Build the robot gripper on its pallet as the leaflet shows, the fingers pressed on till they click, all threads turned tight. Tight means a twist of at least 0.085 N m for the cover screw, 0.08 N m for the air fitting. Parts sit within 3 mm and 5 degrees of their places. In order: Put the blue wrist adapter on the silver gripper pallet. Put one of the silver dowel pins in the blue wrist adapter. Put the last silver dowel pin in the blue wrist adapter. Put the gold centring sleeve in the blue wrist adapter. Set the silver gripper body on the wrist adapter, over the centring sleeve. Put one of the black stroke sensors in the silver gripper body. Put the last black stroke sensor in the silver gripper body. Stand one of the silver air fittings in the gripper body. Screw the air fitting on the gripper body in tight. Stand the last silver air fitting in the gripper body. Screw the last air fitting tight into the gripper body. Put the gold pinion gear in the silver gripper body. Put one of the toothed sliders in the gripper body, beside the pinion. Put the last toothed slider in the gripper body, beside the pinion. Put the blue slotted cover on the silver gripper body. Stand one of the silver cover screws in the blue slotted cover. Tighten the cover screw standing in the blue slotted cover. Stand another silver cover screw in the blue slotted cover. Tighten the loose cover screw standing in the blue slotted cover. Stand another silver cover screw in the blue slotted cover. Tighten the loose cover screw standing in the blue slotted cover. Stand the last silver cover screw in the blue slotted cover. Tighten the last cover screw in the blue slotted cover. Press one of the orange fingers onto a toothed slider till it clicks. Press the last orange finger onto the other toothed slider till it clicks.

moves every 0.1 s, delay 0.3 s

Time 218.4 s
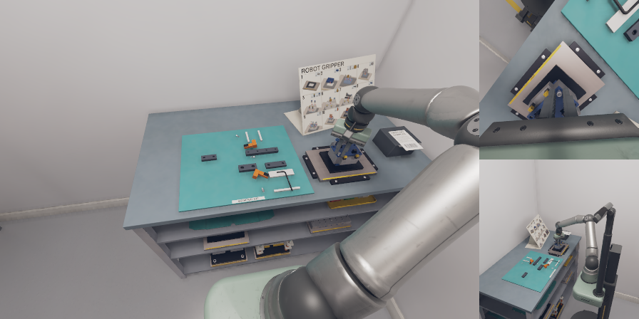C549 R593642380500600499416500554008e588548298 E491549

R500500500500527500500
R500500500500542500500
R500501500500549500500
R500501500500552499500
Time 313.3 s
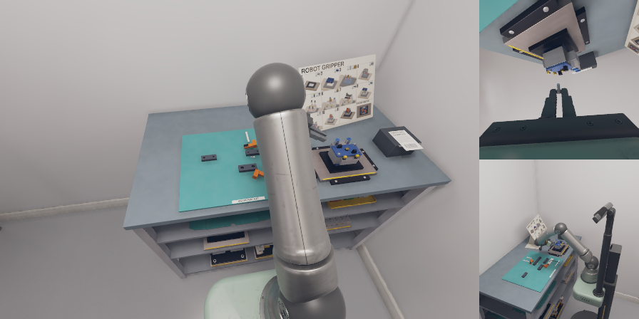C549 R582628389593534487518489598009e513552330 E491549

R509517500
R502514500
R500508500500500500500
hold
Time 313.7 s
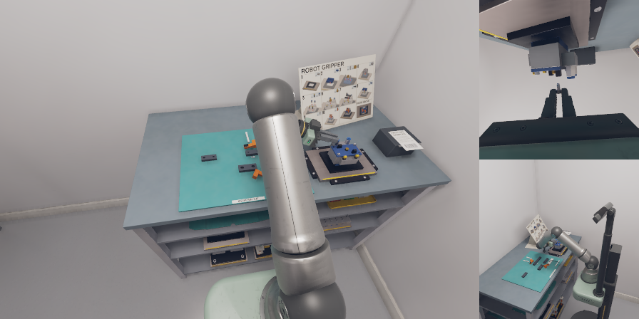C549 R592635391597520487513501599009e514561338 E491549

hold
hold
R500501500500500501500
R500503500
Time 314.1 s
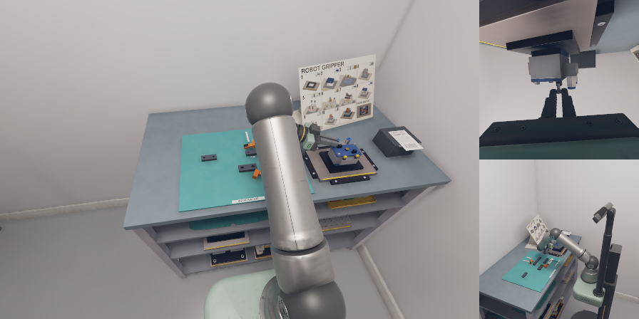C549 R592638391597519487513501599009e513562339 E491549

R500504499500500501500
R500504500
R501504500
R500505500
R500504500
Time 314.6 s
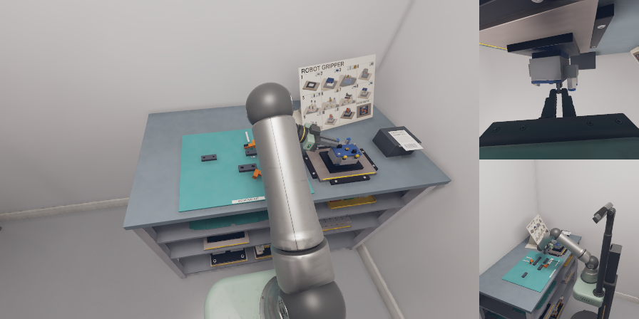C549 R592639391597521487513501599009e514562339 E491549

R500503500
hold
hold
R500501500500500500510
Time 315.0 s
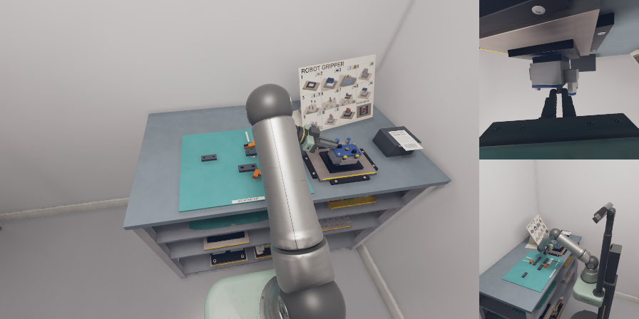C549 R593641391597521487513501599009e514563340 E491549

R500501500500500500507
hold
hold
R498497500500500501500
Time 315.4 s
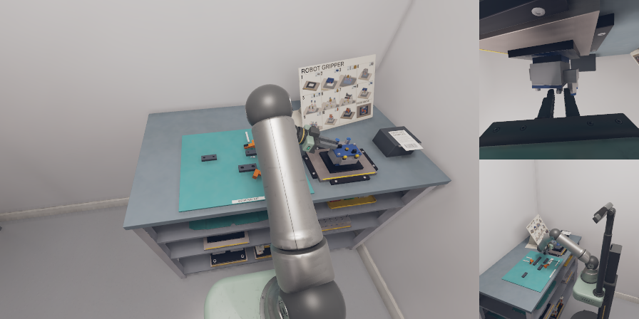C549 R592641391597520487513501599016e513564340 E491549

R494492501500500503500
R493490501498499508500
R496494500496498515500
R499497500496498519500
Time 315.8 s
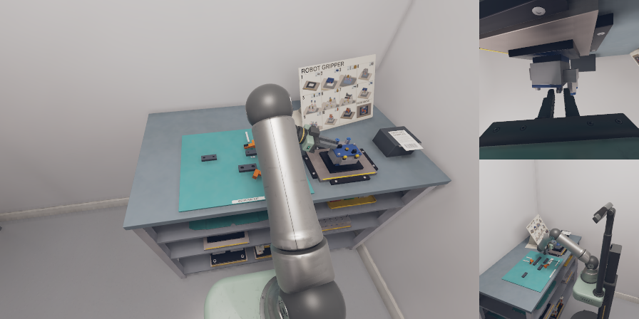C549 R591639391596524487513502599016e514562338 E491549

R501497500496497521500
R500497500495496521500
R500497500496495521500
R500498501497495521500
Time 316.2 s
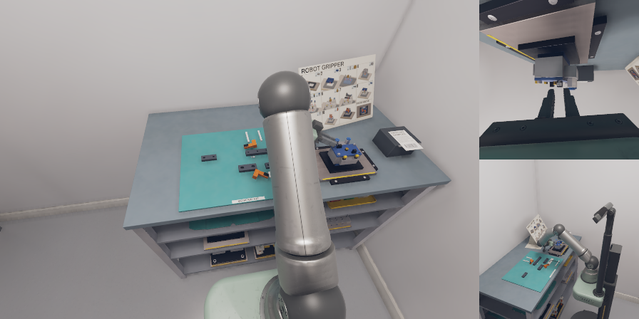C549 R590637391588546488508511599016e522551331 E491549

R501498500497495521500
R501498500497494521500
R501498500497494521500
R501498500498493521500
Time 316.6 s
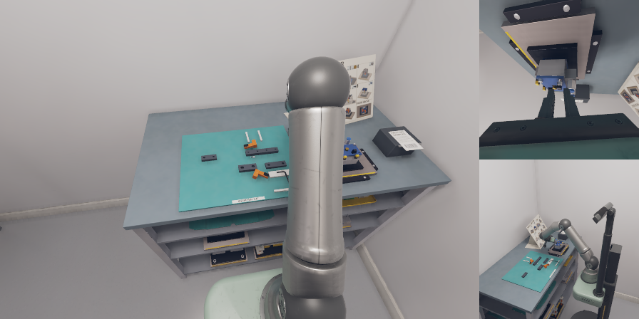C549 R590636391570571491496517598016e533543324 E491549

R501498500499493521500
R501498499499493520500
R501498500499492520500
R502499500500492521500
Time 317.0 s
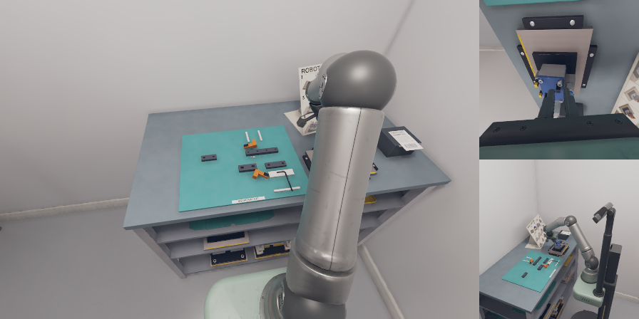C549 R591635391545589494480516597016e544539318 E491549

R503500500501492521500
R502502499501493518500
R501505500501494515500
R501505500501496511500
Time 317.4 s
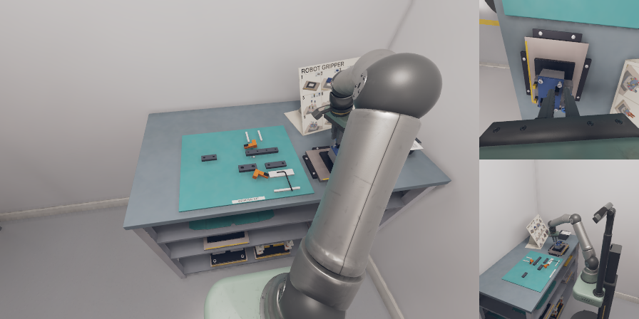C549 R591635391516599498465508593016e556539314 E491549

hold
hold
hold
hold
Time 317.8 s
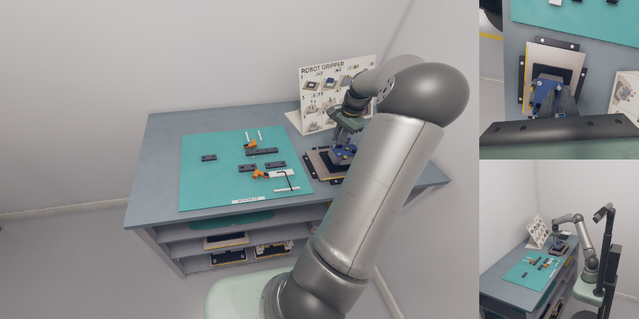C549 R592636391500600500458500591016e563542313 E491549

R500504499
R500508499
R500510500
R500510500
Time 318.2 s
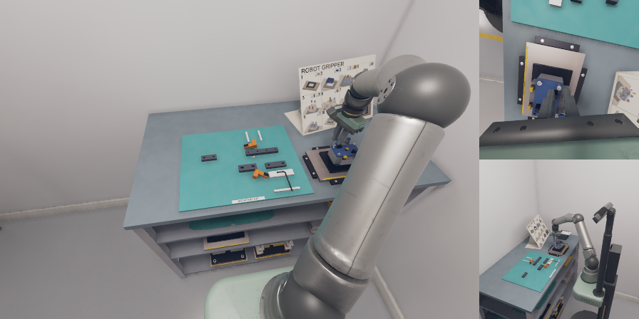C549 R592637391500600500458500591016e563542313 E491549

R500509500
R500507500
R500504500
R500502500500500500484
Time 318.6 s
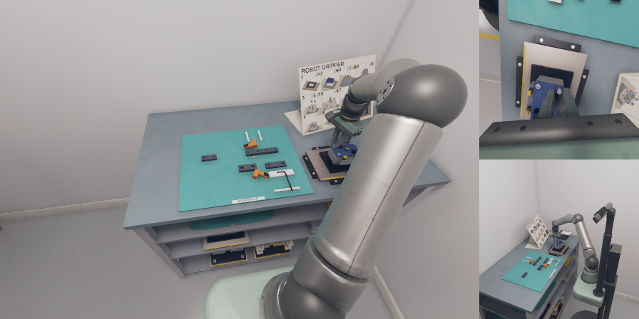C549 R592641391500600500458500591016e564543314 E491549

hold
hold
R500500500
R500500500500503500500
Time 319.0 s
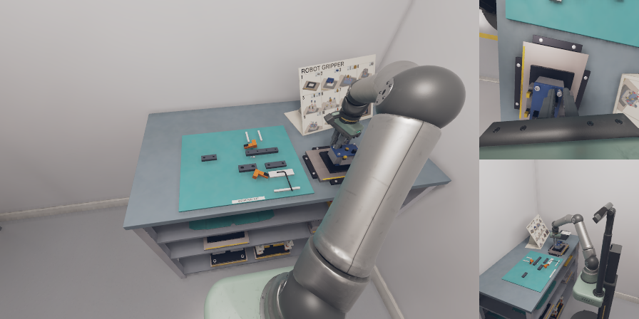C549 R592642391500600499458501591009e564543315 E491549

R500500500500521500500
R500501500500540500500
R500501500500548500500
R500501500500550500500
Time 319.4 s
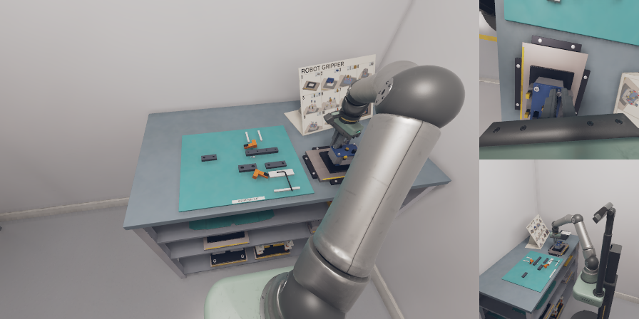C549 R592642391500600500471500596009e563543315 E491549

R500501500500550500500
R500501500500548500500
R500501500500537499500
R500501500500525499500
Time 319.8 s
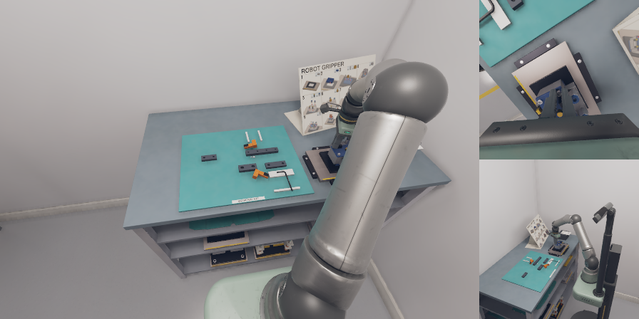C549 R592642391500600500553500585009e558543317 E491549

R500501500500521500500
R500501500500522500500
R500501500500525500500
R500501500500530500500
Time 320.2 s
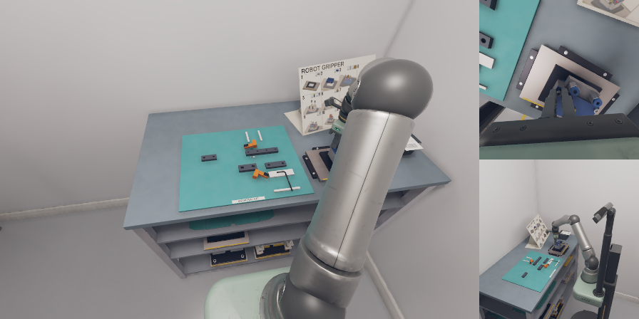C549 R592642391500600500580500560009e555543319 E491549

R500501500500540500500
R500501500500550500500
R500501500500555500500
R500501500500557500500
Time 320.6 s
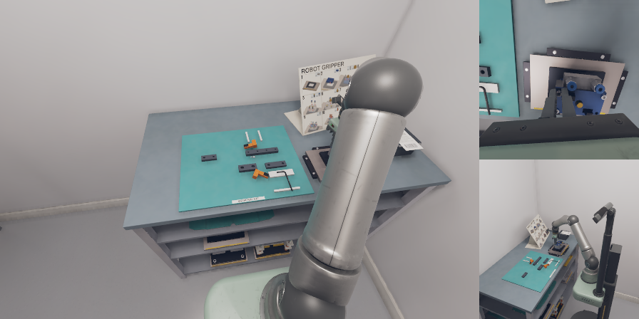C549 R592642391500600500600500506009e551543320 E491549

R500501500500557500500
R500501500500556500500
R500501500500556500500
R500501500500556500500
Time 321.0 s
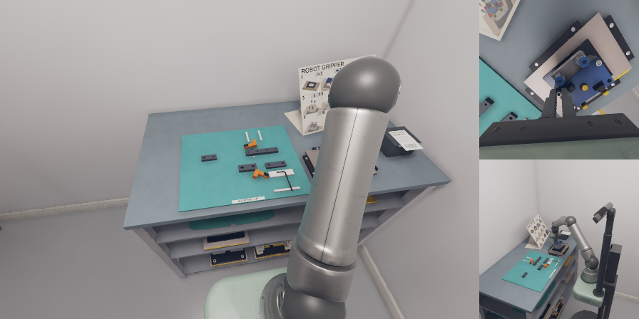C549 R592642391500600500577500436009e546544323 E491549

R500501500500556500500e483507510
R500501500500556500500
R500501500500551500500
R501501500500543500500
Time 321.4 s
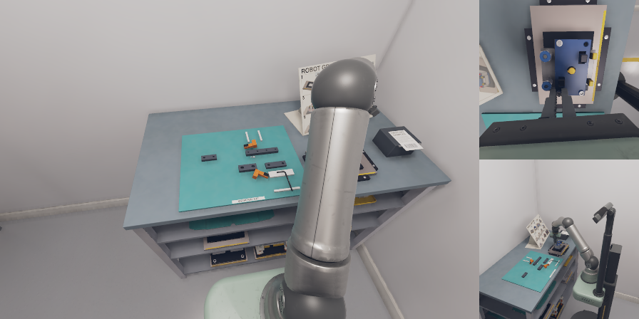C549 R592642391500600500501500400009e539546327 E491549

R501501500500525500500
hold
R500501500500501500500
hold
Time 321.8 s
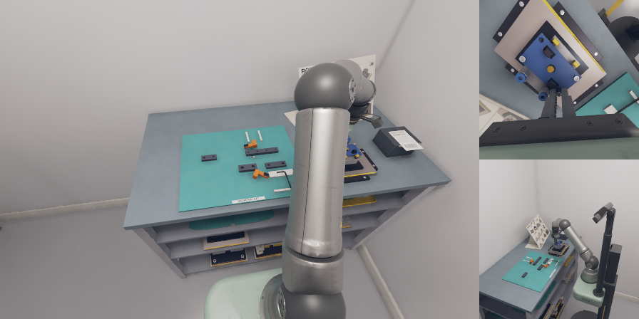C549 R592642391500600500443500418009e535549330 E491549

hold
R500501500500500500510
R501501500500500500506
hold
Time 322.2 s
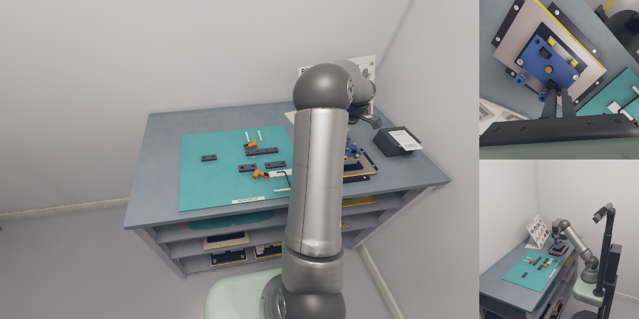C549 R592642391500600500442500418009e535549330 E491549

hold
R500499500500498500500
R500496500500493500500
R500492500500485500500
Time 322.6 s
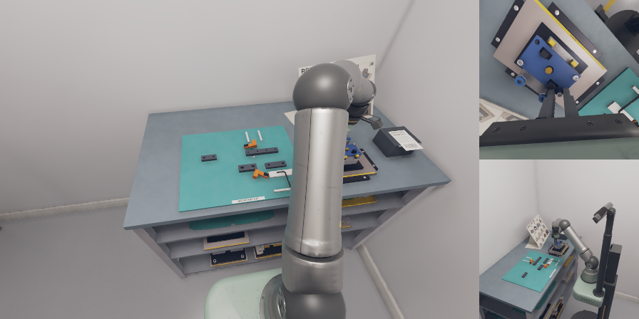C549 R592643391500600500442500418015e535549330 E491549

R500490500500472500500
R499491500500461500500
R500495500500454500500
R500497500500451500500
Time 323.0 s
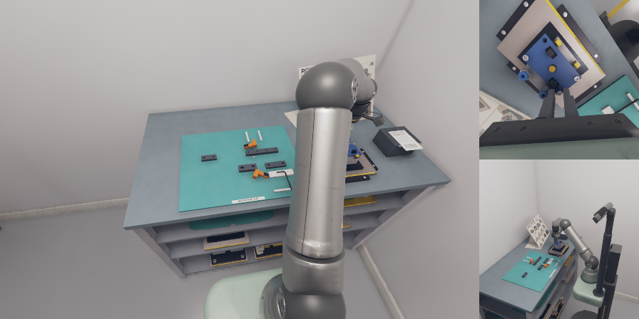C549 R592640391500600500464500407015e536547328 E491549

R500499500500449500500
R500500500500449500500
R500500500500449500500
R500500500500449500500
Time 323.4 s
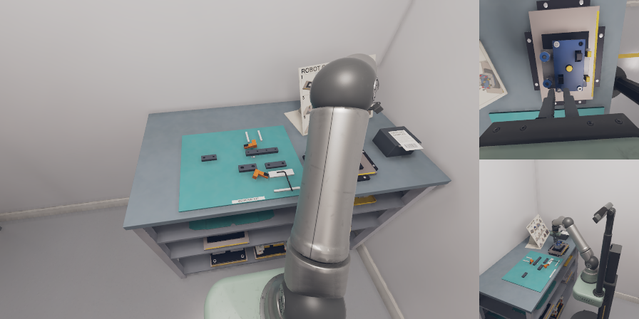C549 R592638391500600500545500411015e542544324 E491549

R500500500500449500500
R500500500500449500500
R500500500500449500500
R500500500500449500500
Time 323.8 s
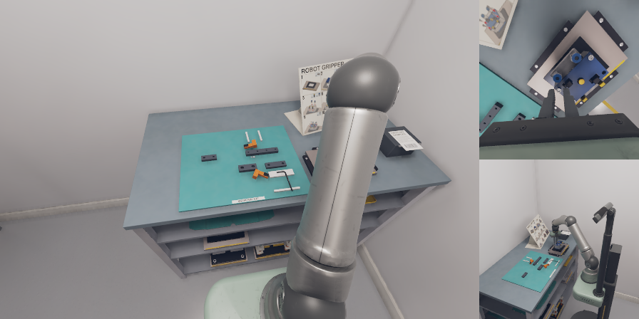C549 R592638391500600500591500460015e547543321 E491549

R499500500500449500500
R499499500500449500500
R500499500500449500500e508500496
R501500500500449500500
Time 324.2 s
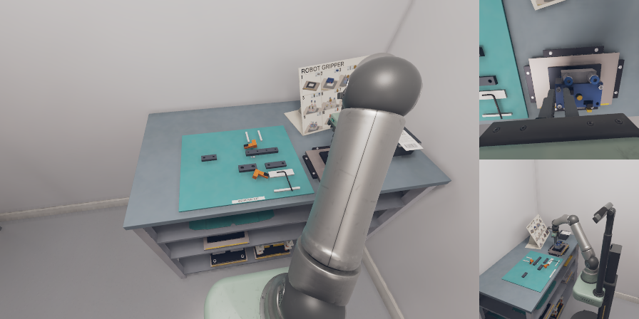C549 R592638391500600500589500545015e553542318 E491549

R500500500500449500500
R500500500500450500500
R500504500500451500500
R500508500500454500500
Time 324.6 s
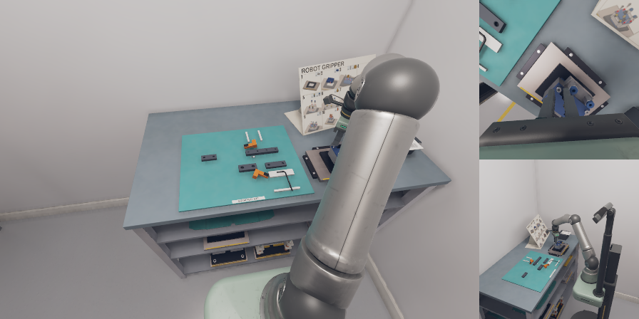C549 R592638391500600500532500595015e557541316 E491549

R500510500500463500500
R499509500500474500500
R500506500500484500500
R500503500500490500485
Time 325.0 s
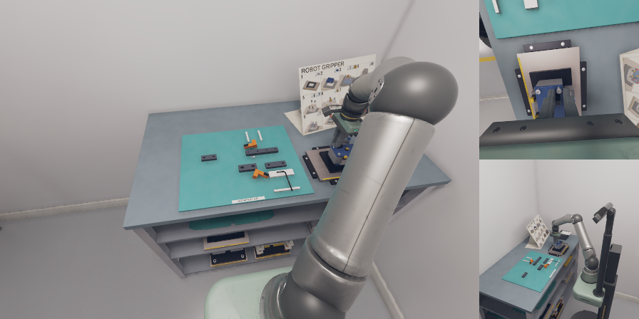C549 R592641391500600500470500595015e562542315 E491549

hold
hold
hold
R500500500500503500500
